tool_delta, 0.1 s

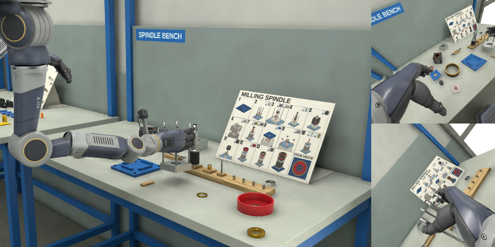R -28 355 1459, 8 2 100, 100 0 -8, 82, tips 14 0 125, 20 104 124, 3 90 125, -13 95 121, -28 103 103. L -525 229 1766, 18 94 -29, -86 0 -51, 96, tips 15 12 123, 21 -106 124, 4 -106 125, -13 -107 122, -28 -104 102. Base. Camera 1382, 0 22 98, 100 -1 0

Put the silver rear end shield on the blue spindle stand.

R517500501500500500485t500537499i500480504m501484499r501490501l500500500 L500500500 B500500500
